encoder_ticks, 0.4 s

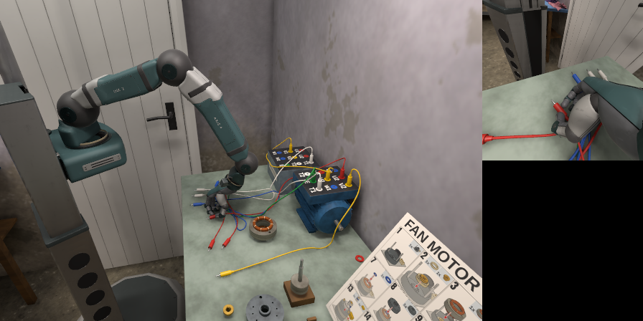R joints 47 64 90 59 -132, 309 -314 0, -38 -25 -89, -10 97 -22, 5, tips 17 32 106, 18 60 108, 6 44 74. Torso joints 754. Base. Camera -112 -967 657, 56 67 -49, 75 -66 -3
2578,2772,3067,2719,544,5,17,32,106,18,60,108,6,44,74,754,0,0,2048

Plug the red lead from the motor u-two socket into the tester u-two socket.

2576,2775,3064,2718,547,0,19,40,103,20,50,104,7,44,69,754,0,0,2048
